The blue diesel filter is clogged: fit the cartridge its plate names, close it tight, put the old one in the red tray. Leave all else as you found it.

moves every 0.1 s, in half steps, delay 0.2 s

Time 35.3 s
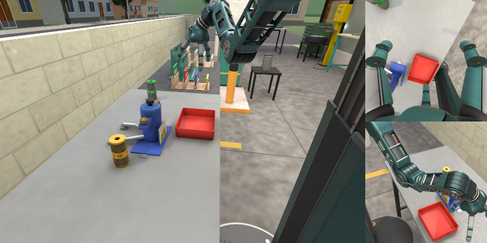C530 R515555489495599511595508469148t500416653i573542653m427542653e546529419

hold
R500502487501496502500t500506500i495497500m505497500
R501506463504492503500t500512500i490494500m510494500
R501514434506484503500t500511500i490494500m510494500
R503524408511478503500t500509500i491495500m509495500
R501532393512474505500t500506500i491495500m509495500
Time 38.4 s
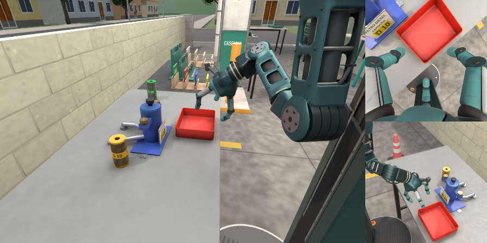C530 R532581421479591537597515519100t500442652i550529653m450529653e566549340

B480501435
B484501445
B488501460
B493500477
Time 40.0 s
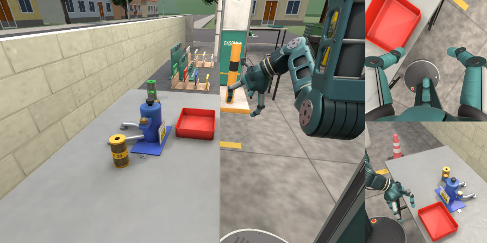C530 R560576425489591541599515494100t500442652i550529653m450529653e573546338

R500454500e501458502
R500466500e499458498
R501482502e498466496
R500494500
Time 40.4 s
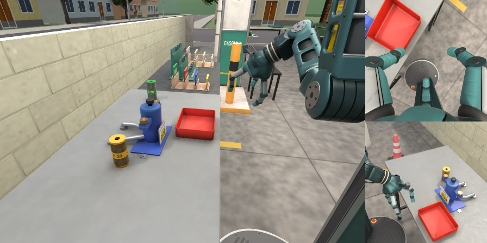C530 R560566425489591541599515494100t500442652i550529653m450529653e573536338

hold
hold
hold
R480498504t500503501i499499500m501499500
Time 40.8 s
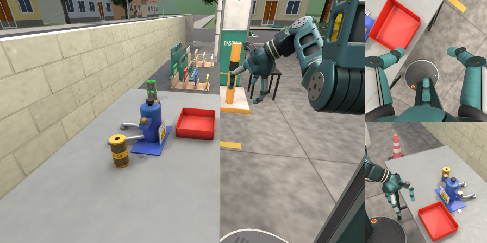C530 R560565425489591541599515494100t500442652i550529653m450529653e573532338

R455496509497500499500t500508501i494497500m506497500
R425498513494502501500t500513500i490494500m510494500
R405502517492502502500i490494500m510494500
R392506519492502502500t500511500i490494500m510494500
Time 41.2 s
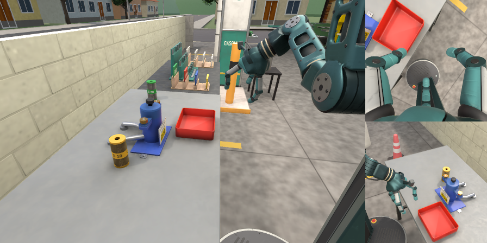C530 R554564426490591540599514494092t500447653i548527653m453527653e576532338

R386508520490502503500t500512500i490494500m510494500
R386508520488502502500t500512500i489494500m511494500
R386508520485502501500t500512500i489494500m511494500
R388510520484502500500t500506500i491495500m509495500
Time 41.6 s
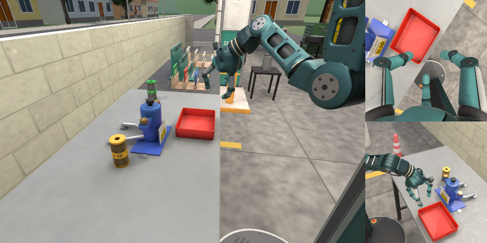C530 R532566430489594534599515491063t500462653i535520653m465520653e581534349

R388510520484502500500t500504500i495497500m505497500
R389510521483502498500t500503499i497498499m503498499
R387510522480502497500t500509497i491495496m509495496
R389512521478502493500t500501500i499499500m501499500
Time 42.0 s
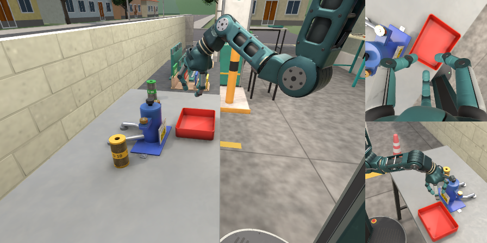C530 R509568434491597523598512488043t500471653i526515653m474515653e572535367

R391512520478502493500t500498501
R400512517480502493500
R415512516483502493500
R440512512488502495500
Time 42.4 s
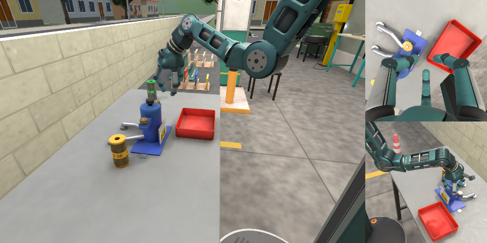C530 R486571438496600508599505485037t500473652i523513652m477513652e554529383

R463510507494502497500
R483506502497500499500
R494502501
R500500500
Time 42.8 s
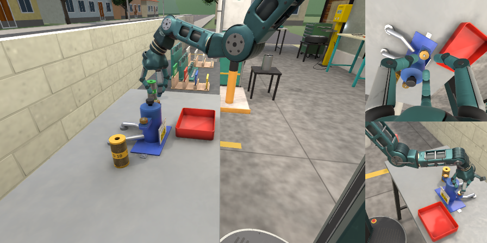C530 R475573440501600500599499483039t500472653i524514652m476514653e541521392

R500500500
hold
hold
R499516498
R500532496
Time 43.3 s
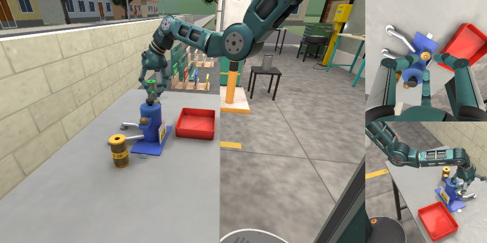C530 R474573440500600500599500483039t500472653i524514652m476514653e541520393

R500540496
R499538498500502500500
R500534500
R500526500
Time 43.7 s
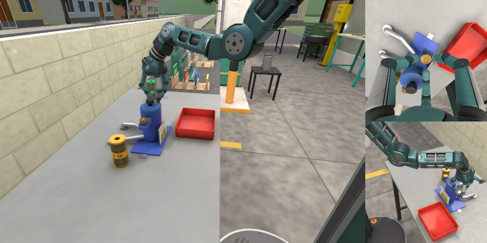C530 R474579439500600500599500483039t500472653i524514652m476514653e541520392

R500514500
hold
Rm498501500
Rt500503500i498499500m501499500
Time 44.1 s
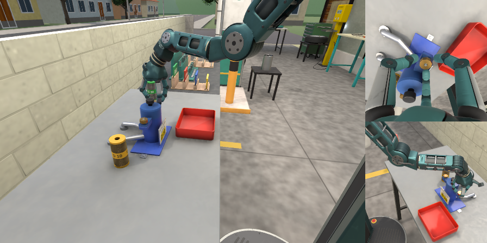C530 R474583440500600500598500483038t500472653i524514652m477513652e541520393

Rt500505500i496497500m503498500
R499502498500500500500t500505500
Rt500505500i496497500m503498501
Rt500505500i495497500m503498501
R500500500t500505500m504498500
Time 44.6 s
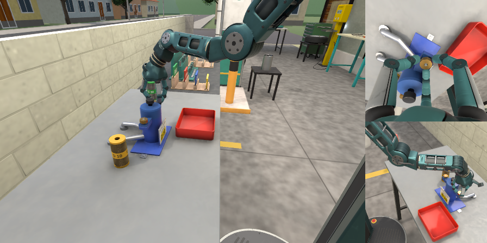C530 R474584439500600500599500483030t500477653i521512653m480511652e541520393

Rt500500499i495497500m505497500
Ri500500499m503499500
Rt500514494i483490491m516491491
Rt500528486i469482478m530483478
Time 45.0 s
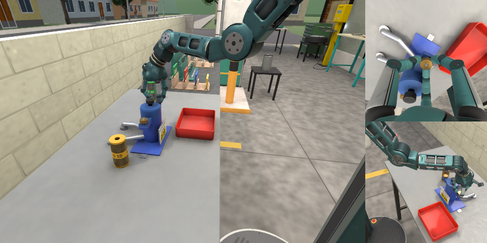C530 R474584439500600500599500483025t500478653i518510653m483510653e541520393

R500500500500494500500t500531482i465479472m534480472
R500500500500464500500t500529483i466480473m532481474
R503498501500430500500t500524487i470482479m527484480
R501498502500412500500t500525486i468481476m529483478
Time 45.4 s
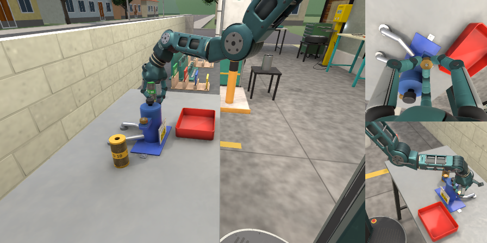C530 R474584439500600500599500487020t500482652i517510652m485508652e541520393

R501498502500410500500t500528483i465479472m532481474
R501498502498414501500t500531481i462478468m535480470
R499498503498420501500
R499498503500442500500t500516492i479488488m519489488
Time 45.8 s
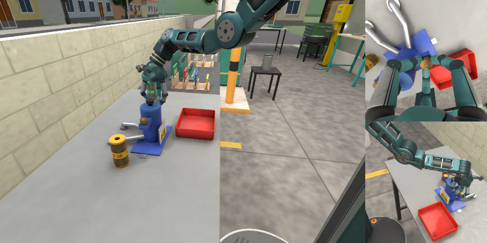C530 R474584439500600501589499545020t500482652i517510652m485508652e536514400

R499498503500470500500t500499500i500500501m500500501
Rt500499500i501500500m499500500
Rt500498500i501501500m499501500
Rt500499499i501501499m499501499
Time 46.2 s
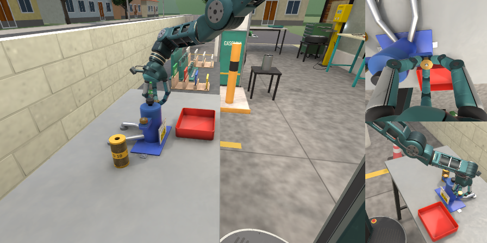C530 R474584439500600500569500572023t500480652i518510653m484509653e530503408

Rt500498499i502501499m498501499
Rt500495500i504502500m495503500
Ri503502500m494503500
Rt500498501m496502500
Rm499501500
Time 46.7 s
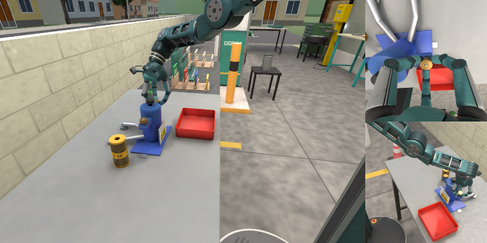C530 R474584439500600500569500572029t500477651i520512652m481511652e530502408

R500500500500522500500
R500500500500554500500
R501500497500574500500
R484498491500558500500
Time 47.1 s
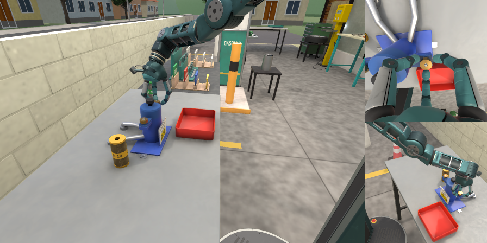C530 R474584440500600500573500569035t500475652i522513652m477513652e530504407

R465498485500528500500
R473500501500508500500
R501502522
R524500537
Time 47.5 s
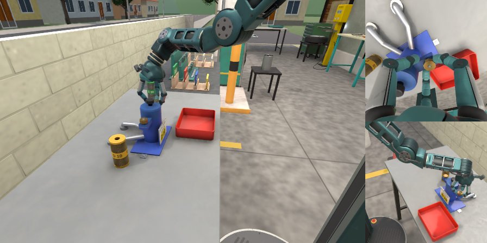C530 R471583438500600500593500537035t500475652i522513652m478513652e534512401

R536498542m502499500
R535500520m506497499
R528502485m505497499
R520502457m502499500
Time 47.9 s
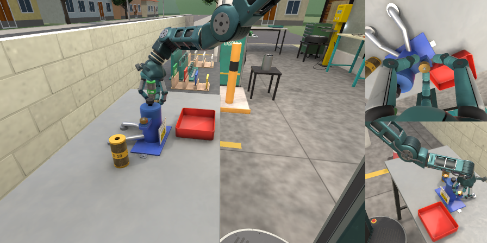C530 R473583443500600500593500536037t500475652i522513652m474515653e535510404

R518504445m500500499
R502504458t500506498m499500500
R475498484
R454498504
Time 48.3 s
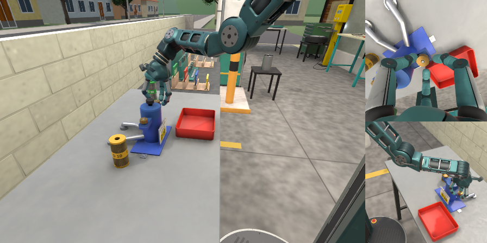C530 R477584438500600500593500536036t500472653i522513652m479512652e540518397

R444500514t500499500
R466502521i494496498
R497500529i495497499
R528498535i499499500
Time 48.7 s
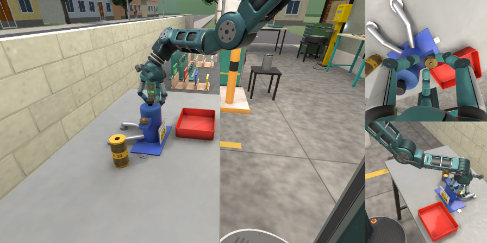C530 R471583437500600500593500536037t500475652i526515653m478513652e535513400

R538496541
R536498521
R528502489m504498499
R520504457
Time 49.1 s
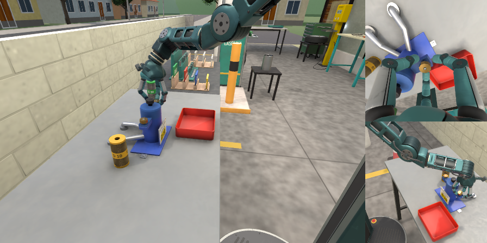C530 R473583443500600500593500536037t500474652i522512652m475515653e534510404

R517504443t500503500m501500500
R501502456t500507499
R475498484
R455498506t500501500
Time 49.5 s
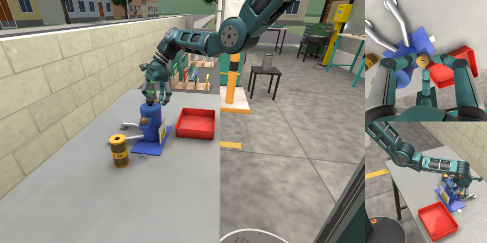C530 R477584438500600500593500536036t500471653i522513652m478513652e540518397

R446500513
R463502520t500499500i494496498
R497500529i495497498
R526498536i498499500
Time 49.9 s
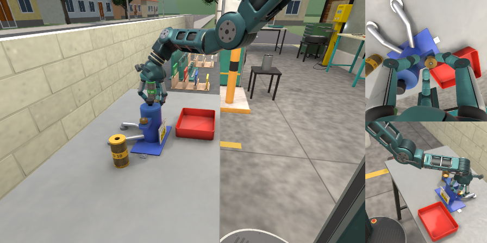C530 R471583437500600500593500536037t500475653i526515653m478513653e535513399

R539496543i500500501
R530498534i501501501
R512502518m504498498
Rm501499500
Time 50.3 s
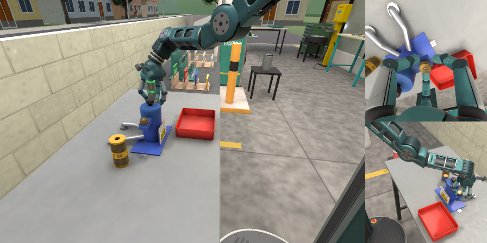C530 R473583443500600500593500536037t500474653i522512653m475515654e534510404

hold
hold
hold
R504498503
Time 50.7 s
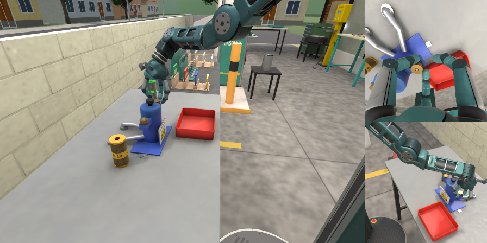C530 R475583445500600499593500536035t500474653i522513653m478513653e535510405

R504498503
hold
hold
hold
